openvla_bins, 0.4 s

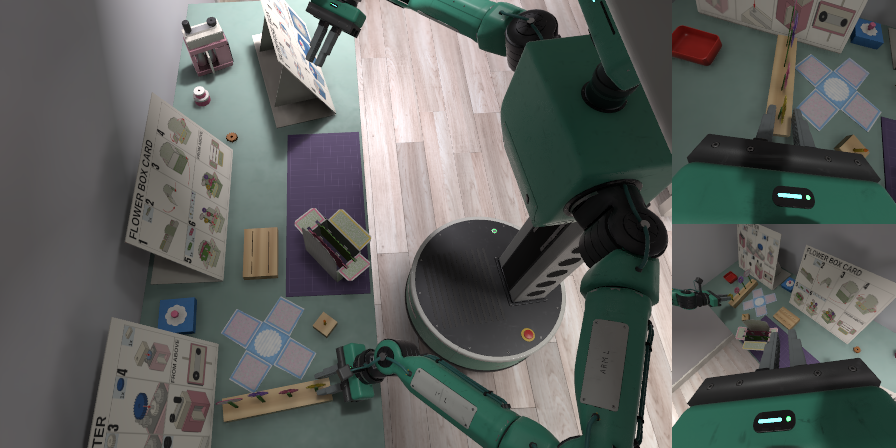R -43 -349 1008, -45 85 28, -81 -52 29, 13. L -30 352 1058, -73 43 54, -16 -87 47, 24. Base. Camera 1989, -2 -45 -89

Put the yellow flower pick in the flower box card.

128 128 128 128 128 128 31 128 128 128 128 128 128 0 128 128 128
